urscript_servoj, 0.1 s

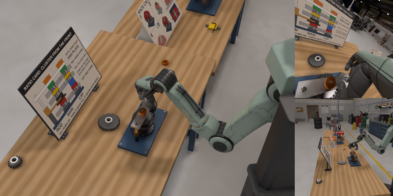R joints -60 17 120 -22 -105 25, 393 428 167, 0 1 -100, 92 39 0, 26, tips 22 25 129, 22 87 131, 8 52 89, -13 48 79. Torso joints 655. Base. Camera -743 547 1464, 66 -8 -75, -11 -99 0
servoj([-1.0454, 0.2984, 2.0964, -0.3785, -1.8314, 0.4447])
rq_move(198)
set_thumb([0.022, 0.025, 0.129])
set_index([0.022, 0.087, 0.131])
set_middle([0.008, 0.052, 0.089])
set_ring([-0.013, 0.048, 0.079])
set_torso([0.655])
set_base([0.000, 0.000, 0.0000])

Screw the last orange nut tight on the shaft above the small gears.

servoj([-0.9267, 0.3144, 2.0622, -0.3097, -1.7855, 0.3721])
rq_move(197)
set_index([0.022, 0.087, 0.130])
set_base([0.000, 0.000, 0.0002])
